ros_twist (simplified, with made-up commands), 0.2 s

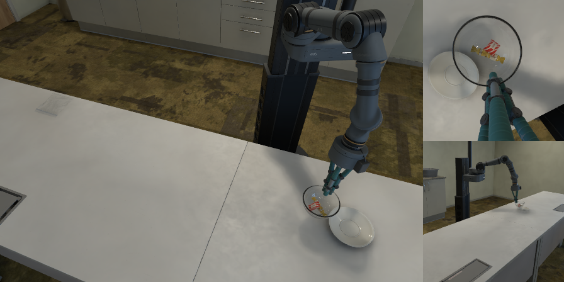R 619 -58 115, 17 -16 -97, -21 -97 12, 7. Base. Camera 1166 -489 975, -68 5 -73, 7 100 -1

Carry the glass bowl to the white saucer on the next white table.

twist: {linear: {x: 0.000, y: 0.000, z: 0.000}, angular: {x: 0.00, y: 0.00, z: 0.00}}
gripper: {position: 0.005}
cmd_vel: {linear: {x: 0.062, y: 0.140}, angular: {z: 0.07}}
